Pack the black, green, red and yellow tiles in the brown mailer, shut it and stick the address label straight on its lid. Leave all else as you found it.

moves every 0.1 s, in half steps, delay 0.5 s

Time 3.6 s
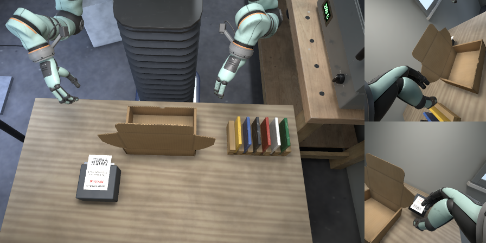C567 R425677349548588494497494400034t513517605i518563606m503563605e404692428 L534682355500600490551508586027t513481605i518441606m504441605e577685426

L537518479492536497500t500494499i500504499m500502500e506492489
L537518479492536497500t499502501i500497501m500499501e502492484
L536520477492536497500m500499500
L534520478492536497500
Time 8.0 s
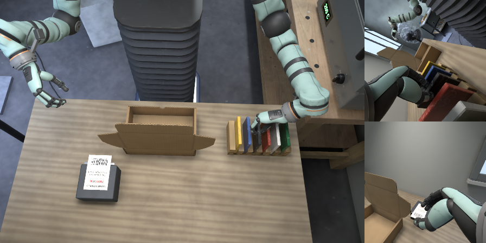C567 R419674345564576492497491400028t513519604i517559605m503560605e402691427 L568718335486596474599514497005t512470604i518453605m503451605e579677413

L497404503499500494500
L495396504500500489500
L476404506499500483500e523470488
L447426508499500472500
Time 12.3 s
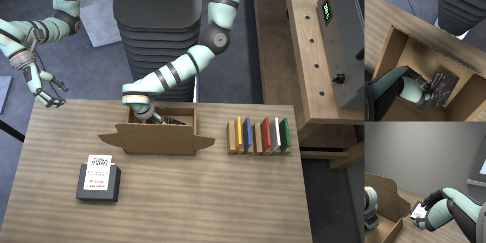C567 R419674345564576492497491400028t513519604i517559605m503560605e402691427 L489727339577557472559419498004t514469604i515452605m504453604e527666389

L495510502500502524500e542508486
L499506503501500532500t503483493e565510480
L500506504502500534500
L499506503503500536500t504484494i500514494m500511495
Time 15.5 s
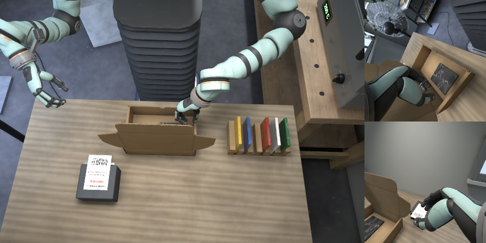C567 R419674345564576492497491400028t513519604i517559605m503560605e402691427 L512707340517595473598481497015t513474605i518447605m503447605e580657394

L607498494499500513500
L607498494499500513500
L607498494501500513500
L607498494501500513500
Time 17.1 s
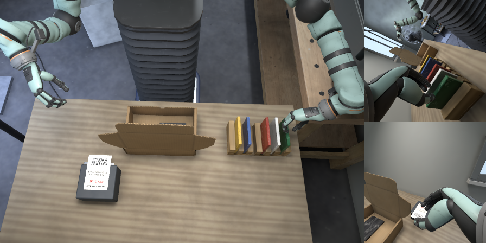C567 R419674345564576492497491400028t513519604i517559605m503560605e402691427 L592711335485596474599514497015t513474605i518447605m503447605e597653407

L494526501
L496524502
L497514503
hold
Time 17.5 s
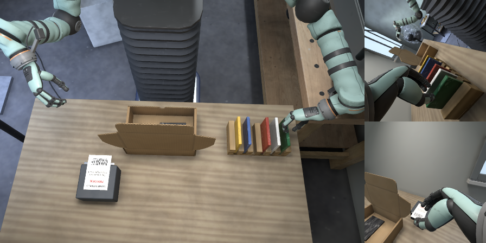C567 R419674345564576492497491400028t513519604i517559605m503560605e402691427 L592711335486596474599514497015t513474605i518447605m503447605e597653408

hold
hold
hold
hold
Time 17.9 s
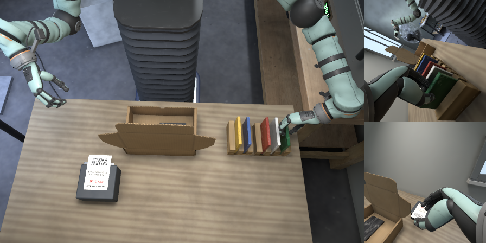C567 R419674345564576492497491400028t513519604i517559605m503560605e402691427 L591717334485596474599514497015t513474605i518447605m503447605e594655405

hold
Lt500494500i500505500m500505500
hold
Lt500494500i500506500m500505500
Lt500499500i500506500m500501500
Lt501492497i500505498m500503498
Lt502479491i499512494m500507496
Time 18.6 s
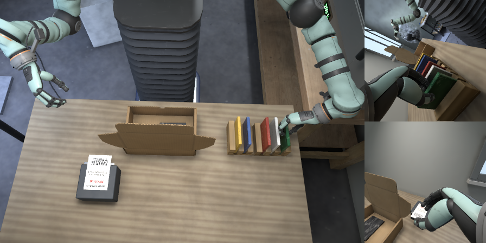C567 R419674345564576492497491400028t513519604i517559605m503560605e402691427 L591718335486596474599514497015t513474605i518447605m503447605e593655405

Lt504467482i498519489m501511494
Lt505466480i498522488m501512494
L499482503500500496500t505467481
L496458502501500487500
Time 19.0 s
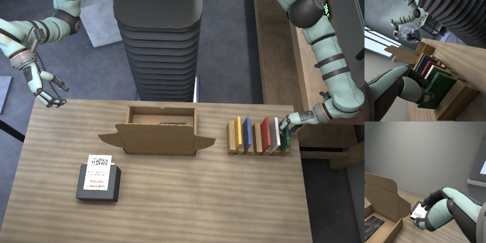C567 R419674345564576492497491400028t513519604i517559605m503560605e402691427 L591718335486596474599514497007t513471605i518452606m503451606e593655405

L495434502500500480500
L494416505498500475500e550450533
L494412505498500470500
L492414506498500466500
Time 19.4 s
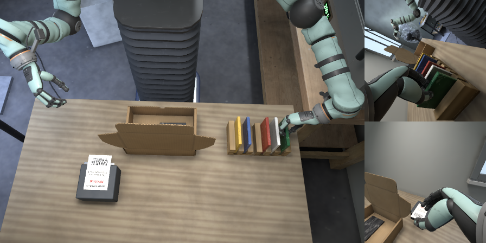C567 R419674345564576492497491400028t513519604i517559605m503560605e402691427 L591718334486596474599514497004t513469604i519453605m504451605e593656405

L485416505499500463500
L474422505499500463500
L450440507500500470500
L418466508499500478500
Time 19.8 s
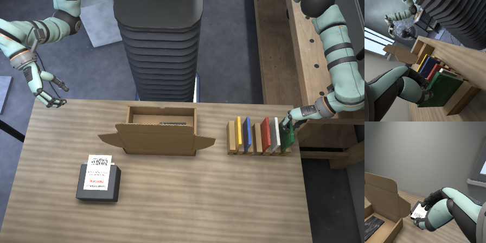C567 R419674345564576492497491400028t513519604i517559605m503560605e402691427 L591706334500597474600499497004t513469604i518453605m504452605e602649412

L398486506501500487500
L391498507500500491500
L390502508501502493500
L390502508499502494500
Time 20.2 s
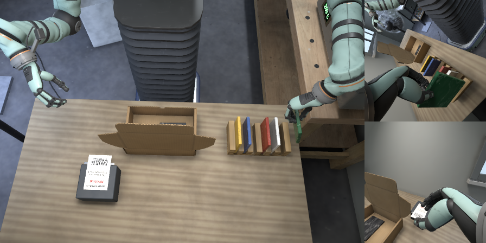C567 R419674345564576492497491400028t513519604i517559605m503560605e402691427 L589689335526593473596472498004t513469604i518453605m504452605e608636415

L391504507499500494500
L391504507500500491500
L391506507500500489500
L391510507500500489500
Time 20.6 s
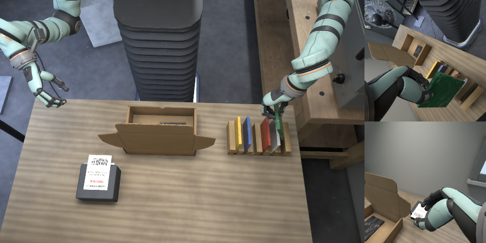C567 R419674345564576492497491400028t513519604i517559605m503560605e402691427 L569685336538588473592460498004t513469604i518453605m504452605e605634410

L392514509499500487500
L392516509499500483500
L394520508499500483500
L394522508499500483500
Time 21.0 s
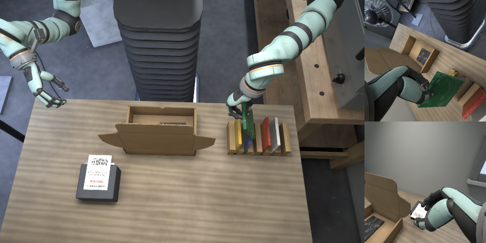C567 R419674345564576492497491400028t513519604i517559605m503560605e402691427 L546687337543586473589454497004t514469604i518453605m504452605e596638398

L396522507498500481500
L396522507498502481500
L403532508498502481500
L421548509498500481500
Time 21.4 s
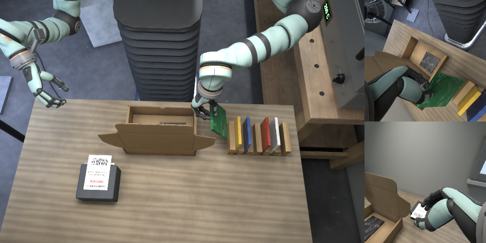C567 R419674345564576492497491400028t513519604i517559605m503560605e402691427 L522691338553581473583445498004t514469604i518453605m504452605e579640385

L449566508499500483500
L476578506498500486500
L497576503500502489500
L506562504499502494500
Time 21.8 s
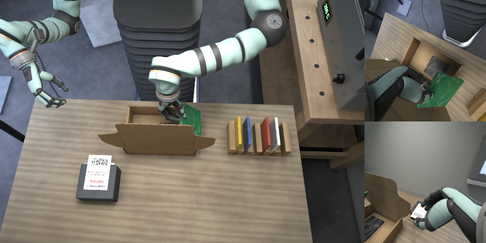C567 R419674345564576492497491400028t513519604i517559605m503560605e402691427 L499696338564572473574433498004t514469604i518453605m504452605e555642376

L506538504498500496500
L503514503499500498500m500510495
hold
hold
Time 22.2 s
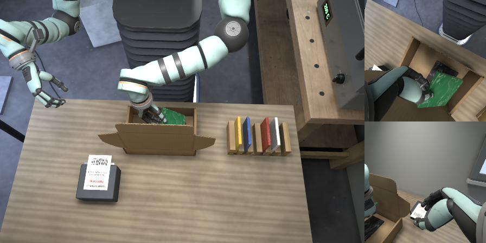C567 R418674345564576492497491400028t513519604i517559605m503560605e402691427 L487710339573562472564423499004t514469604i518453605m504452605e534648377

L503496503
L503504503499500498500t502471485i498519491m500508497
L505520502500500496500t502474487i498517492m500507497
L501532502501500493500t501476489i498516493
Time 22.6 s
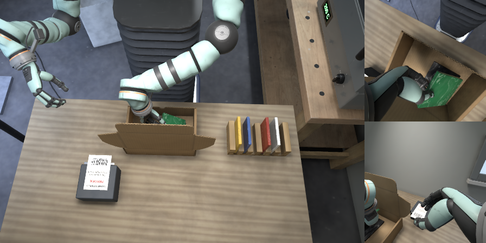C567 R419674345564576492497491400028t513519604i517559605m503560605e402691427 L487720339576559472561421499004t514469604i518453605m504452604e530653380

L491536504500500489500t501478490i498515493m500506497
L482536504499500487500t501479491i498514494
L478534505500500489500m500505498
L482528504499502498500t502480492i501514494e442502526
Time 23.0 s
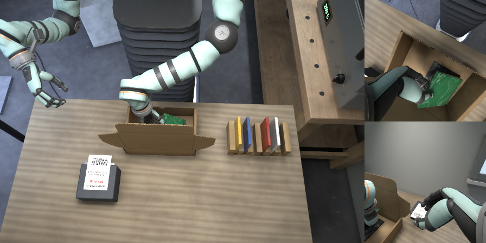C567 R418674345564576492497491400028t513519604i517559605m503560605e402691427 L487721339576559472561421499004t514469604i518453605m504452605e530653380

L488520503499502507500t503481492i501514494m500507497e476500511
L492514501499500518500t503482493i500514494
L496510502501500528500
L499506503501500532500t503483493i498514494
